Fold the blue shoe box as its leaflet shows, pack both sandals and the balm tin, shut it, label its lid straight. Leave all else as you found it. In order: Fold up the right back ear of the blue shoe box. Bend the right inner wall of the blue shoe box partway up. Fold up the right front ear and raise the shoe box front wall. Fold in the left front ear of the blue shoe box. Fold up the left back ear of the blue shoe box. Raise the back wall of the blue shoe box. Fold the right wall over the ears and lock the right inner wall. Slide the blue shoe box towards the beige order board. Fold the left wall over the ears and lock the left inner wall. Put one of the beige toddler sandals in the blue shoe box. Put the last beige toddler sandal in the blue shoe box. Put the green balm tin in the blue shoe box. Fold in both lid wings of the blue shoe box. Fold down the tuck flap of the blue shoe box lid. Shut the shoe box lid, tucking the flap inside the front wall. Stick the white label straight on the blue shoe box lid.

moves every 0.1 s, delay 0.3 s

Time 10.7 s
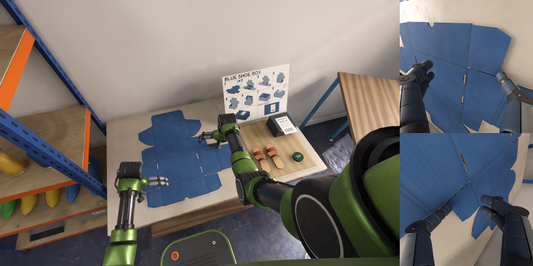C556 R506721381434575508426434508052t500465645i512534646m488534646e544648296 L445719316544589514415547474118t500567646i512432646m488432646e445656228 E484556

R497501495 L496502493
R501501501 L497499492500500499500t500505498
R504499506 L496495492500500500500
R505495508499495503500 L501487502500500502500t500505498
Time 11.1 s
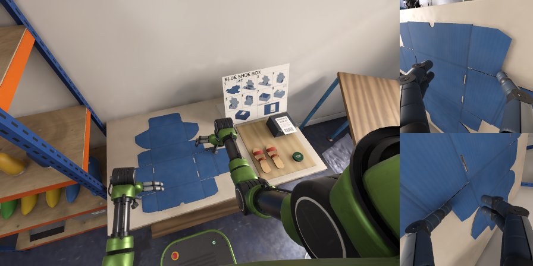C556 R502721375434575509426433508053t500464646i512534646m488534646e544651289 L441719311544589514415546474119t500568646i512432646m488432646e445656223 E484556

R506492509500489505500 L507482518500500506500t500501500
R506490508500484507500 L513489533499500512500t500498501
R506489508500483508500t500501499 L514501541498499519500t500497501
R505488507500482508500t500502499 L514512543498499523500
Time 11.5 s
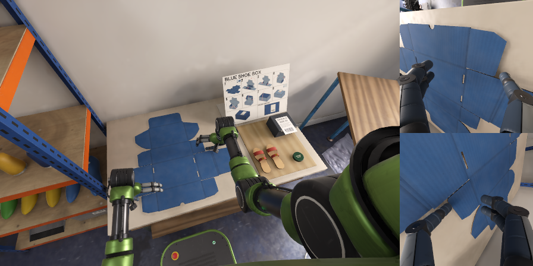C556 R504721377433574506427432507054t500463646i512534646m488534646e544650291 L441717310543589514415545474123t500572644i512432646m488432646e446656221 E484556

R505489506500483508500 L513516543498498525500
R503491504500488505500t500501500 L513517543499499525500t500499500
R502495501500494503500 L512517540499499524500
L509517528500499517500
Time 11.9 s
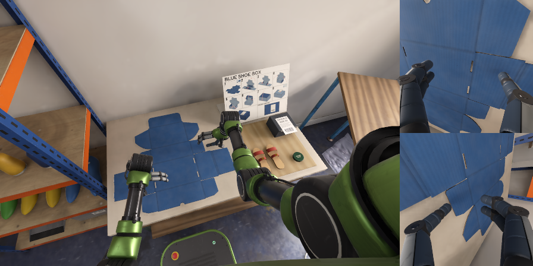C556 R505717379426567492433426493053t500464645i512534646m488534646e545647298 L444717323523597511407525473121t500570645i512432646m488432646e445656233 E484556

L505517514
L501517503
L499517499
L499512498
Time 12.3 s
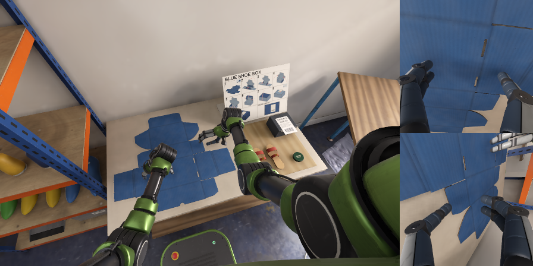C556 R506716380425564486437423488053t500464645i512534646m488534646e546645302 L447724336498599510404500471120t500569645i512432646m488432646e449652250 E484556

hold
L500511498499500501500i500502501
hold
Li500502502
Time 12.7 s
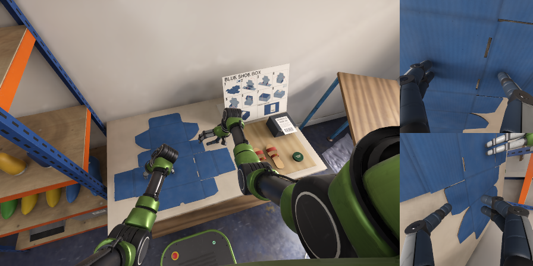C556 R506715381425564486437423488053t500464645i512534646m488534646e546645303 L447726338498599511404501471121t500569645i512431646m488432646e450652254 E484556

Lt500499501
hold
R498505500 L499511499
R496513502 L499512501500501502500t500498501
R493517501500501500500 L499512503
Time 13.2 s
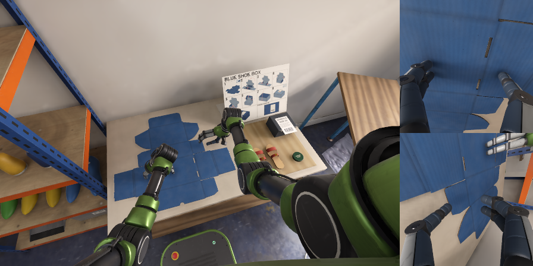C556 R505716381425564486437423488053t500464645i512534646m488534646e545645303 L447726338498599510404501471121t500570645i512431646m488432646e450652255 E484556

R490513500 Li500502502
R488507498 L499512502
R488502498 Lt500497501
R491499498 Lt500496501
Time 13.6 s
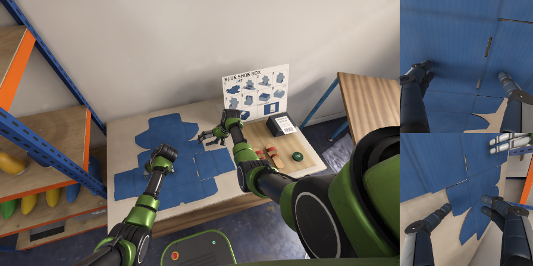C556 R504719381425564486437423488053t500464645i512534646m488534646e545644306 L447726339499599510404502472122t500570645i512431646m488432646e450652256 E484556

R493497499
R494494499499500502500
R494491499499500503500t500504500 Lt500495502i500504502
R494487499499500505500t500507500
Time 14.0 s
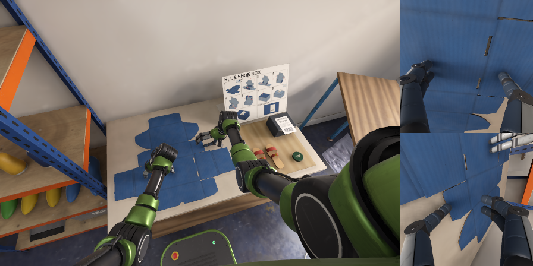C556 R501720381425565487437424488055t500462645i512534646m488534646e543644305 L447726339499600510404502473122t500571645i512431647m488432646e450651256 E484556

R493485498499500506500 Lt500494502
R490482497498500507500t500510499
R485480496498500507500t500511499 Lt500493502
R479480494498500507500t500512499
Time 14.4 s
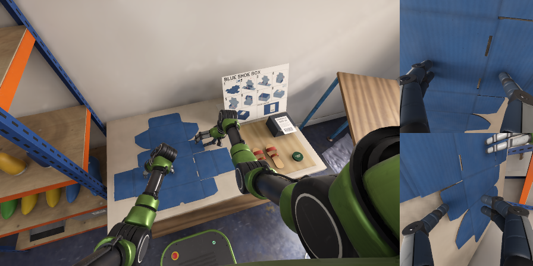C556 R500717380424563487438423488059t500458646i512534646m488534646e543644304 L447726339499599510404502473123t500571645i512431647m488432646e449651256 E484556

R474482492t500511500 Lt500492502i500505501
R469485490t500508500 Lt500492503
R466489490t500501501 Lt500491503
R464493490t500496502 Li500506502
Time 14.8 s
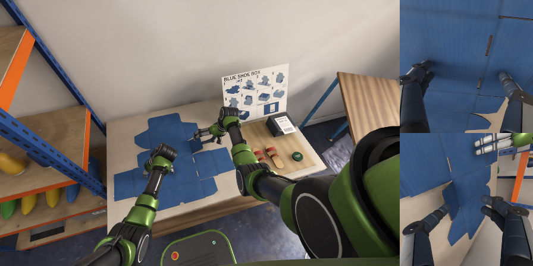C556 R498710380420559486442419489053t500464644i512534646m488534646e543645303 L446726339499599510404502473123t500571645i512431647m488432646e449651256 E484556

R464498490t500493502
R464504490t500491502 Li500507503
R465510491t500490502 Lt500491503i500508503
R468516491t500489502 Li500508504
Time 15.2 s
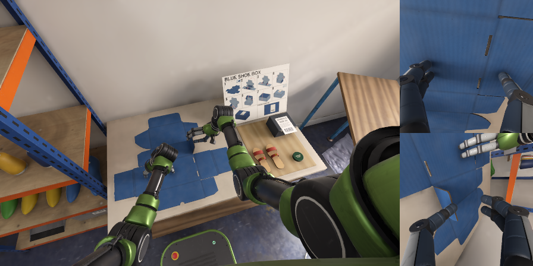C556 R490705377419557486444418490042t500475644i512534646m488534646e541646300 L447726339498599510404501473122t500570645i512430645m488432646e450651256 E484556

R473521492t500488501 Li500509504
R478524494t500488501 Li500510504
R483525496
R488522498 Li500511503
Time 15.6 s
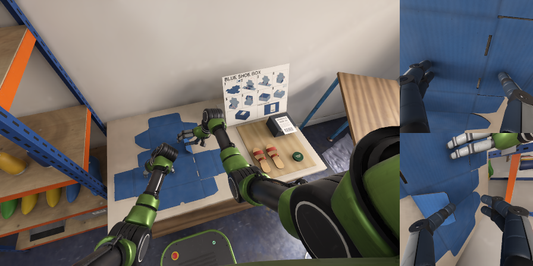C556 R476707374419556486445417490047t500470645i512534646m488534646e538646299 L447726339498599510404501473122t500570645i512429645m488432646e450651256 E484556

R493518499t500499500
R496511500 Lt500490503i500511504
Rt500501499 Li500512504
Rt500501499
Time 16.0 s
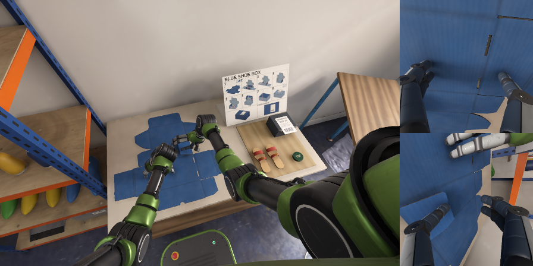C556 R470715371419556485445417490057t500460646i512534646m488534646e535645301 L447726339498599510404501473122t500570645i512430646m488432646e450651256 E484556

hold
R500501500 Li500513504
Rt500500501 Lt500489503
hold
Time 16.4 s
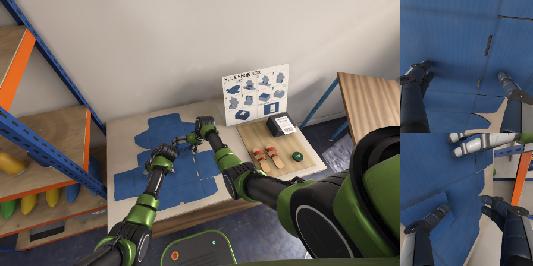C556 R469717371419556486445417490055t500462646i512534646m488534646e534644302 L447726339498599510404501473122t500570645i512430646m488432646e450651256 E484556

R503494501t500505500i500495500m500495500 Li500514504
R508482503t500505500
R516472506t500505500 Lt500488503i500515504
R524468508t500505500i500495500m500495500
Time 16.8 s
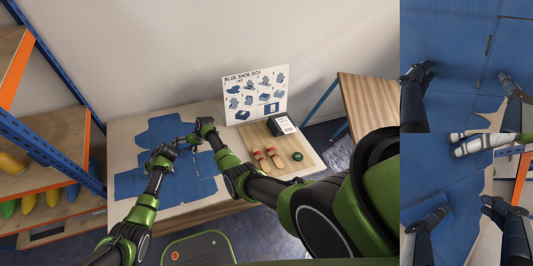C556 R469717371419556486445417490054t500463646i512534646m488534646e534645301 L447726339498599510404501473122t500570645i512430646m488432646e450651256 E484556

R531472509t500505500i500495500m500495500
R535479510t500505500i500495500m500495500 Li500516504
R531489510501499497500t500505500i500495500m500495500
R521500510502498492500t500505500i500496500m500496500 Lt500488503i500517504
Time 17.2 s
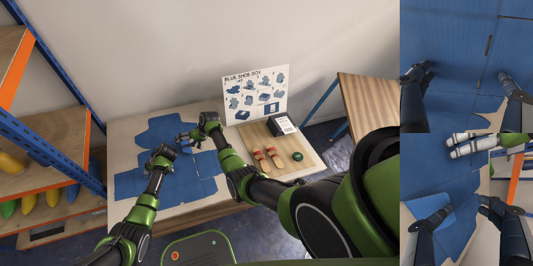C556 R475708373419556486445417490041t500470646i512528646m488528646e537646299 L447726339498599510404501473122t500570645i512430646m488432646e450651256 E484556

R510507510503497487500t500505500i500496500m500496500
R504510510503497484500t500505500i500496500m500496500 Li500517504
R502512509503497482500t500505500i500496500m500496500
R503513509504497482500t500504500i500496500m500496500 Lt500488503
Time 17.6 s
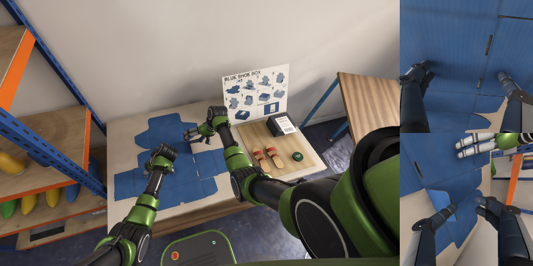C556 R485705376422560486441420488029t500477645i512523646m488523646e540646299 L447726339498599510404501473121t500570645i512431646m488432646e450651256 E484556

R503513509504497482500t500502501i500496500m500496500 Li500518504
R503512510504498483500t500503501i500496500m500496500
R502511509504498483500t500504500i500496500m500496500
R502512509504497482500t500504500i500496500m500496500 Li500519504
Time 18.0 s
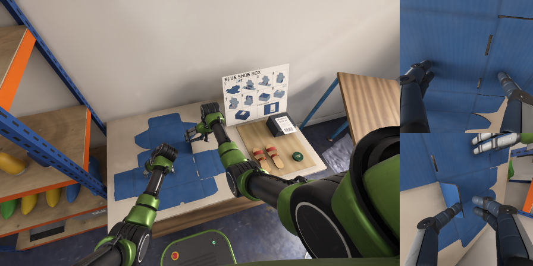C556 R486709379436575486427434482017t500484645i512518646m488518646e536644303 L447726339498599510404501473121t500569645i512430646m488432646e450651256 E484556

R502512508504497482500t500505500i500496500m500496500
R503511509504497482500t500504500i500496500m500496500
R502510507503498486500t500504500i500495500m500495500
R501506505502499491500t500504500i500495500m500495500 Li500520505
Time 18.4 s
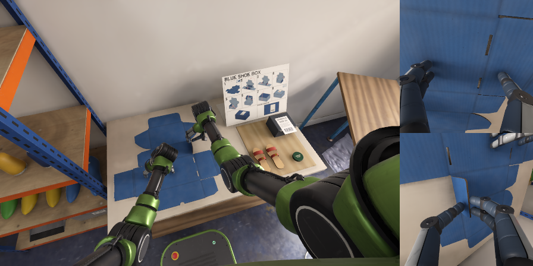C556 R488713382453587488416451477007t500489645i512514646m488514646e532642306 L447726339498599510404501473121t500569645i512431646m488432646e450651256 E484556

R500502501502499497500t500499500i500495500m500495500
R501498497505500500500t500503499i500498499m500498499 Lt500488503
R502495493509500502500t500508496i500495497m500495497 Li500521505
R503492489513500503500t500514493i500493496m500493496
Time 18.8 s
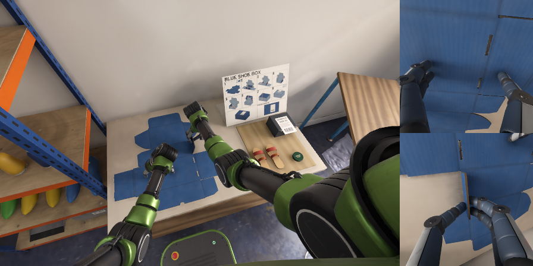C556 R489716384466594490410465474000t500493646i512510647m488510647e527638309 L447726339498599510404501473121t500569645i512431646m488432646e450651256 E484556

R504489485516500505500i500492496m500492496
R505488481519500506500i500491496m500491496
R506488477521500506500 Li500522505
R508489473523500506500
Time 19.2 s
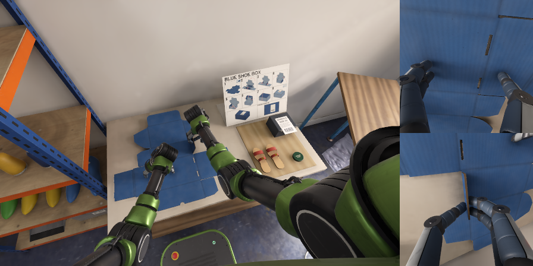C556 R490714382465594501411467470000t500494645i512509646m488509646e530643302 L447726339498600510404501473121t500569645i512431646m488432646e450651256 E484556

R509492471525500507500
R509495469526500507500 Li500523505
R509499469526500508500
R509502468525500507500
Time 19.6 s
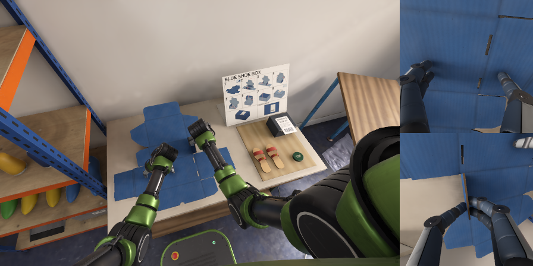C556 R491710375458588524413469462000t500494645i512509646m488509646e538652282 L447726339498600510404501473121t500569645i512431646m488432646e450651256 E484556

R509506469525500507500
R508509471525500507500 Li500524505
R507512473524500507500 Lt500488504i500524506
R507515475522499507500
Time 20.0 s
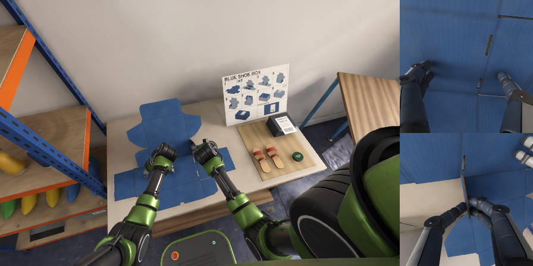C556 R494709366451572549415474453000t500494645i512509646m488510646e550656260 L447726339498599510404501473121t500569645i512431646m488432646e450651256 E484556

R505515478517499505500
R504515482 Li500524505
R503512488 Lt500487503
hold
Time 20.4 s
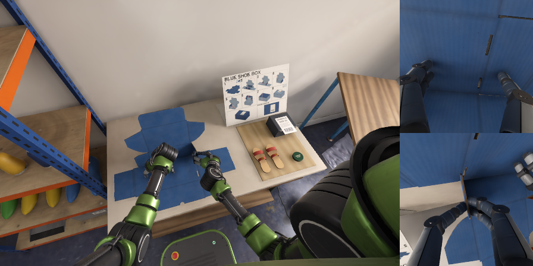C556 R497712359446552566417482447000t500494645i512508646m488510646e559655247 L447726339499599510404501473121t500569646i512431647m488432646e450651256 E484556

Li500524504
hold
R501503499499500500500
hold
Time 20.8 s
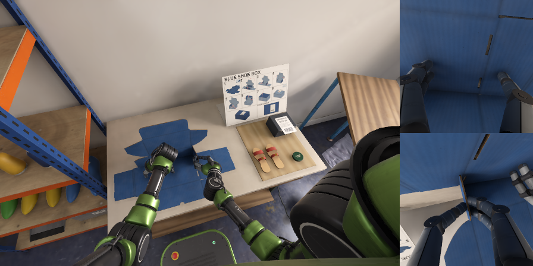C556 R497715355445547569418484445000t500494645i512508646m488510646e562654244 L447726339499599510404501473120t500569646i512431647m488432646e450651256 E484556

Lt500488503
hold
R500500503498500499500
R499495508496500499500 Li500524504
R497489516490501497500
